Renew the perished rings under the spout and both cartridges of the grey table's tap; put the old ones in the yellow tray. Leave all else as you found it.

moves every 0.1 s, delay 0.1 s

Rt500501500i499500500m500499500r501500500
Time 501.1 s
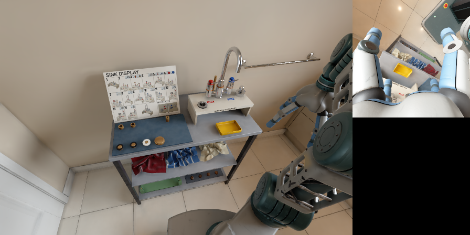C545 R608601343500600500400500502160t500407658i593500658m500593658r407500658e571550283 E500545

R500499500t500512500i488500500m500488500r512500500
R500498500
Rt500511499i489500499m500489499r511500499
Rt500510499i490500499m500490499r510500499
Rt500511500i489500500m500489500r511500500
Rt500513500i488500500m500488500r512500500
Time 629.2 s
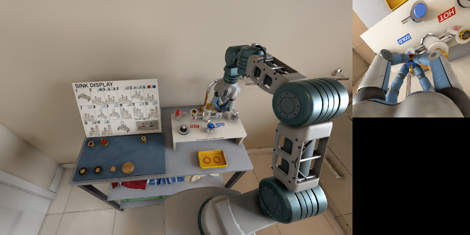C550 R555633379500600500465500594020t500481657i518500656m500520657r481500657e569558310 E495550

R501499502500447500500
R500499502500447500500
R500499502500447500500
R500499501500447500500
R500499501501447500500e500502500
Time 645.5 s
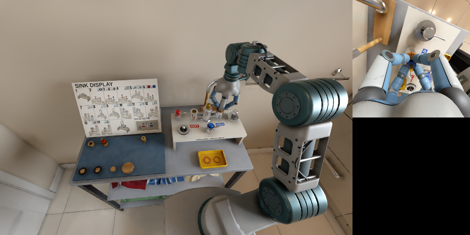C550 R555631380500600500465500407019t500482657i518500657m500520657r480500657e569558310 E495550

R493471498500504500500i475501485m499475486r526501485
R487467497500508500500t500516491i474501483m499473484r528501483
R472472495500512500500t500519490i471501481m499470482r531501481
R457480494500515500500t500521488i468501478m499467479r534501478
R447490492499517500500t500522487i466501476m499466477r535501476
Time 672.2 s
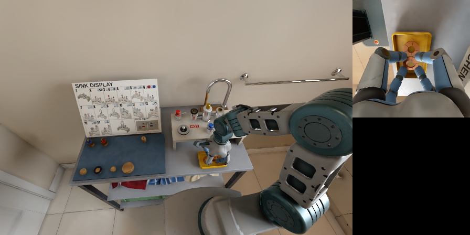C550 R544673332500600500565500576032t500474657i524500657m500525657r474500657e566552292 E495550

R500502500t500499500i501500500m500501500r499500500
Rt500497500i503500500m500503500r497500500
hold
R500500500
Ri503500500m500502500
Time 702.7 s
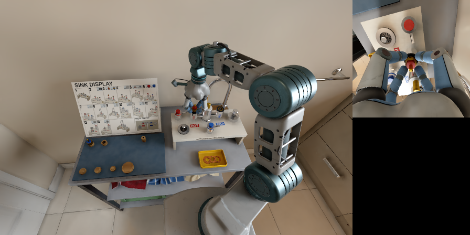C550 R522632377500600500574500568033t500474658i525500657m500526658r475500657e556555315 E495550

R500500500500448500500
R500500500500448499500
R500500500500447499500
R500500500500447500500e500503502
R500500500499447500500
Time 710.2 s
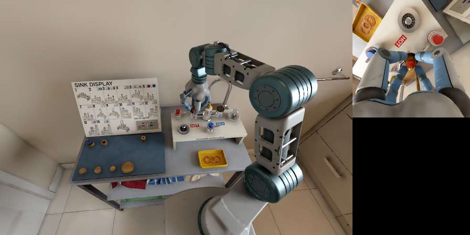C550 R522632377500600500486500599032t500474658i525500657m500526658r474500658e556554315 E495550

R499499500500448500500
R500500499500447500500
R500501500500447500500
R500500500500447500500
R500500500500447500500
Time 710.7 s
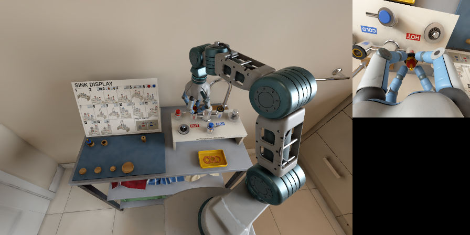C550 R522632377499600500411499545032t500474658i525500657m500526658r474500658e556555315 E495550

R500500500501448500500
R500500500501448500500
R500499500500447499500
R500500500500447499500e499505501
R499500500500447500500
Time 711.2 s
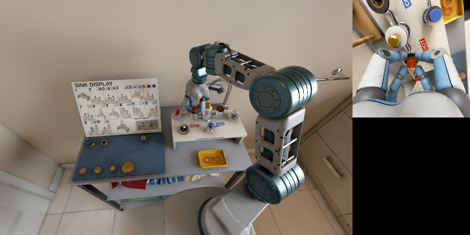C550 R522632377499600500408499461032t500474658i525500657m500526658r474500658e556555315 E495550

R501500499500451500500t500506500i496500501m500495500r505500500
R500500501500466500500
R499500501500483500500t500506500i496500501m500495500r505500500
R500500500500493500500t500506500i494500500m500495500r505500500
R500500500501496500500t500504500i499500500m500499500r503500500
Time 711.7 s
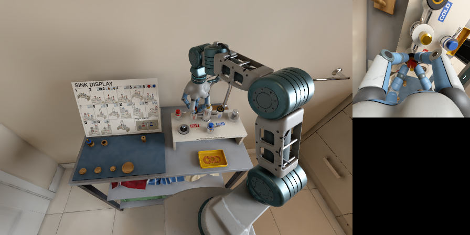C550 R522632377500600499463499407024t500479658i523500658m500522658r478500658e556556315 E495550

R500500500500496500500t500509495i485500493m500486493r514500493
R500500499500497500500t500518489i473500483m500472483r527500483
Rt500524484i464500475m500463475r536500475
R500499499500503500500i465500476
R500499499500522500500i466500477m500465476r534500477
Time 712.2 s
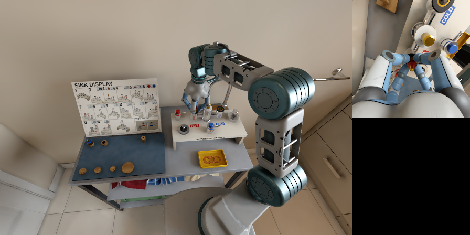C550 R522632377500600500470500404018t500483657i519500657m500520657r481500657e556556315 E495550

R500499499500543500500t500522486
R500499499500553500500
R500499499500555500500
R500499500500556500500
R499499500500555500500e501503499
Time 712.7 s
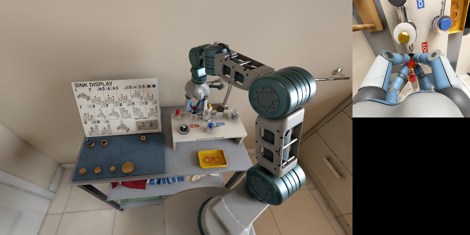C550 R522632377500600500421500438018t500483657i519500657m500520657r481500657e556555315 E495550

R499499500500555500500
R499499500500555500500
R499499500500555500500
R499499500500555500500
R499499501500555500500
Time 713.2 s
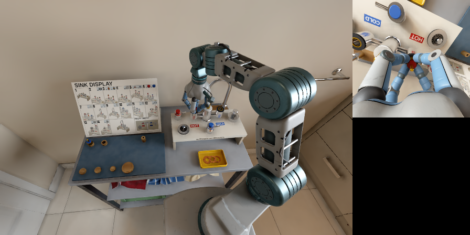C550 R522632377500600500410500543018t500483657i519500657m500519657r481500657e556555314 E495550

R499499501500555500500
R499499501500555500500
R499499502500555500500
R499499502500555500500e500503501
R499499502500556500500
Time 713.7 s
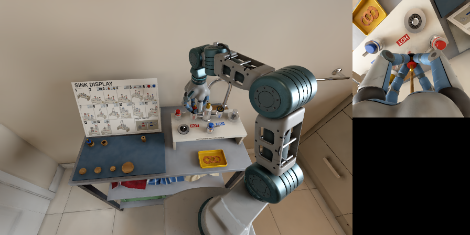C550 R522632377500600500488500599018t500483657i519500657m500519657r481500657e556555315 E495550

R500499502501556500500
R500499502500555500500
R500499502500555500500
R500499502500555500500
R500499502501556500500
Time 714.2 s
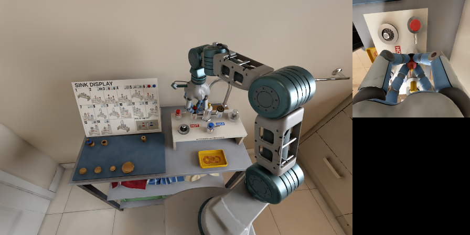C550 R522632377501600499578500563018t500483657i519500657m500519657r481500657e555555315 E495550

R501499502501556500500e502502498
R501499502501555500500
R501499501500555500500
R501499501500555501500
R501499501501552500500
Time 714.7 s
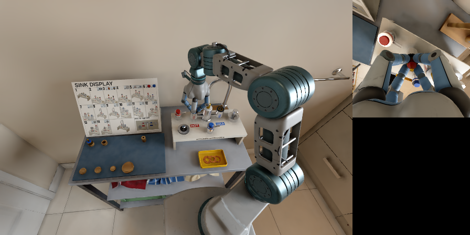C550 R522632377501600500595499468018t500483656i519500657m500520657r481500657e555555315 E495550

R501499501500533500500
R501499501500513500500
Rt500522487m499465476r534501476
hold
Rt500517491i474501484m499473483r527501483
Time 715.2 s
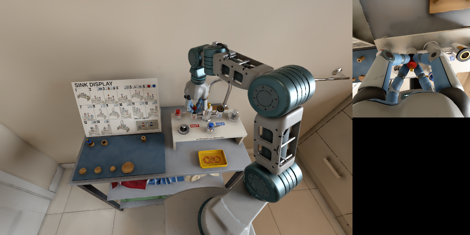C550 R522633377500600500567499426018t500483656i519500657m500520657r481500657e555555315 E495550

R501499500500498500500t500506497i491500495m500490495r510500495
R501499500500497500500t500499500i501500500m500501500r499500500
R501499500500496500500t500497500i503500500m500503500r497500500
R501499500500496500500t500495500i505500500m500505500r495500500
R501499500500494500500t500494500i505500500m500505500r495500500
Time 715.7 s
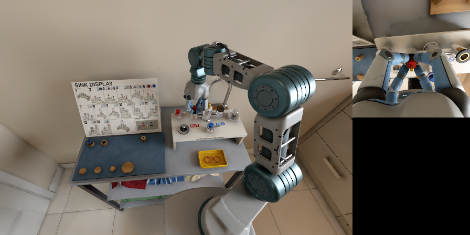C550 R522632377500600500570499429024t500480657i522500657m500522657r478500658e555555315 E495550

R500500500500490500500t500495500m500503500
R500500500500474500500i502500500r498500500
R500500500500458500500
R500500500500449500500
R500500500500447500500e501503499
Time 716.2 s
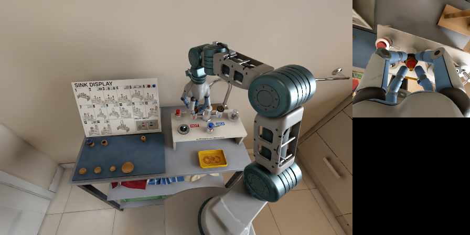C550 R522632377500600500591499459033t500474657i526500657m500526657r474500657e555554315 E495550

R500500500500447500500
R500500499500447500500
R500500500500447500500
R500500501500447500500
R500500500499448500500
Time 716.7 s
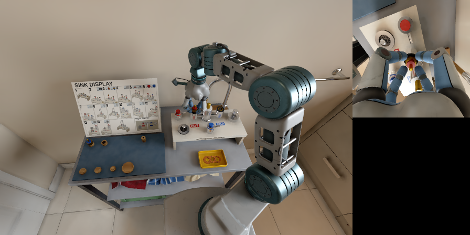C550 R522632377501600501580499560033t500474657i526500657m500526657r474500657e556555315 E495550

R500500500499448500500
R500500500500447500500
R500500500500447500500e501503499
R500500500500447500500
R500500500500447500500
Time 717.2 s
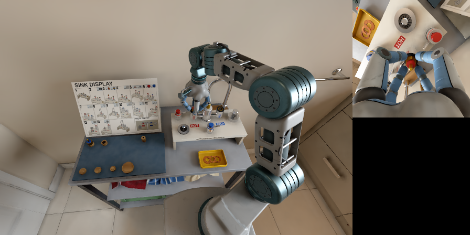C550 R522632377500600500505500600033t500474657i526500657m500526657r474500657e556555315 E495550

R500500500500447500500
R500500500500448500500
R500500500500448500500
R500500500500447500500
R500500500500447500500
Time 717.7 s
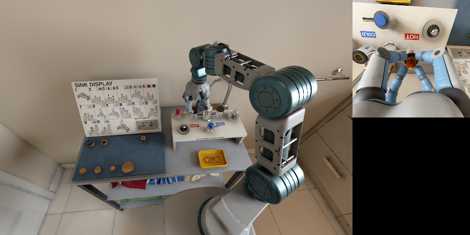C550 R522632377499600500415499553033t500474657i526500657m500526657r474500657e556555315 E495550

R500500500500447500500
R500500500500447499500e500503499
R500500500500448499500
R500500500500448500500
R500500500500447501500
